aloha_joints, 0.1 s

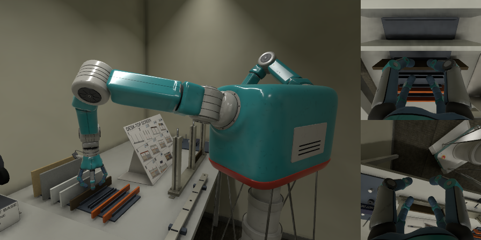R joints 125 45 -137 121 -69 34 152, 382 -197 147, 0 0 -100, -16 99 0, 49, tips 0 -31 123, 32 0 123, 0 31 123, -31 0 123. L joints 85 89 -122 91 -72 47 0, 386 560 61, -1 0 -100, 99 -14 -1, 38, tips 0 26 123, 25 0 123, 0 -25 123, -25 0 123. Torso joints 397. Base. Camera -404 637 477, 84 -51 -19, -51 -86 3
[1.477, 1.556, -2.125, 1.596, -1.257, 0.822, -0.006, 0.30, 0.000, 0.026, 0.123, 0.025, 0.000, 0.123, 0.000, -0.025, 0.123, -0.025, 0.000, 0.123, 2.190, 0.781, -2.398, 2.107, -1.206, 0.600, 2.653, 0.39, 0.000, -0.031, 0.123, 0.032, 0.000, 0.123, 0.000, 0.031, 0.123, -0.031, 0.000, 0.123, 0.397, 0.000, 0.000, 0.000]

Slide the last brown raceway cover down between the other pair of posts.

[1.443, 1.533, -2.124, 1.579, -1.254, 0.787, -0.007, 0.30, 0.000, 0.026, 0.123, 0.026, 0.000, 0.123, 0.000, -0.026, 0.123, -0.026, 0.000, 0.123, 2.190, 0.781, -2.398, 2.107, -1.206, 0.600, 2.653, 0.39, 0.000, -0.032, 0.123, 0.032, 0.000, 0.123, 0.000, 0.031, 0.123, -0.031, 0.000, 0.123, 0.397, 0.000, 0.000, 0.000]
